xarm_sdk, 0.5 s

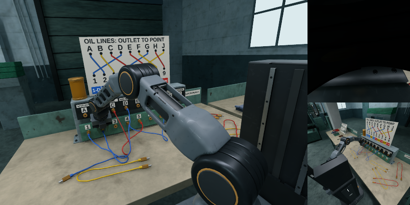R 246 -637 76, 0 -45 -89, -100 0 0, 31. Base. Camera 294 177 452, -38 -87 -30, -91 42 -5
arm.set_servo_cartesian([246.4, -637.5, 76.5, 179.9, -27.1, -90.2])
arm.set_gripper_position(283)
base.move(0.0, 0.0, 0.0)

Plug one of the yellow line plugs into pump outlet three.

arm.set_servo_cartesian([225.7, -561.9, 158.7, 179.7, -26.9, -114.0])
